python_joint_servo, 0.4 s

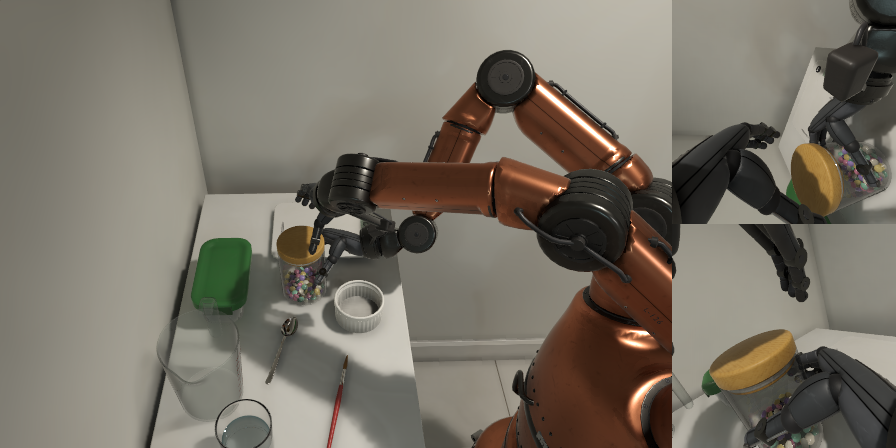R joints 36 47 28 119 -1 -56 35, 600 -219 68, 76 53 -37, 57 -82 1, 80, tips 12 -8 104, 18 85 105, 3 84 106, -11 83 103. L joints -45 63 -26 57 -140 -39 92, 586 -218 161, 41 2 -91, -5 100 0, 81, tips 13 16 99, 17 -97 99, 3 -99 99, -11 -100 96. Torso joints 23. Camera 561 525 851, -2 -74 -68, -100 3 0
right.servo_j([0.634, 0.815, 0.483, 2.076, -0.023, -0.981, 0.618])
right.gripper.move(0.080)
right.move_thumb(0.012, -0.008, 0.104)
right.move_index(0.018, 0.085, 0.105)
right.move_middle(0.003, 0.084, 0.106)
right.move_ring(-0.011, 0.083, 0.103)
left.servo_j([-0.780, 1.097, -0.458, 1.001, -2.435, -0.688, 1.604])
left.gripper.move(0.081)
left.move_thumb(0.013, 0.016, 0.099)
left.move_index(0.017, -0.097, 0.099)
left.move_middle(0.003, -0.099, 0.099)
left.move_ring(-0.011, -0.100, 0.096)
torso.move(0.023)

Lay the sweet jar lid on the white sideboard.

right.servo_j([0.634, 0.816, 0.482, 2.073, -0.023, -0.975, 0.617])
right.gripper.move(0.065)
right.move_thumb(0.013, 0.033, 0.105)
right.move_index(0.017, 0.062, 0.108)
right.move_middle(0.003, 0.071, 0.106)
right.move_ring(-0.010, 0.074, 0.104)
left.servo_j([-0.730, 1.167, -0.438, 0.951, -2.408, -0.667, 1.559])
left.move_thumb(0.013, 0.021, 0.098)
left.move_index(0.017, -0.099, 0.098)
left.move_middle(0.003, -0.099, 0.100)
left.move_ring(-0.011, -0.101, 0.096)
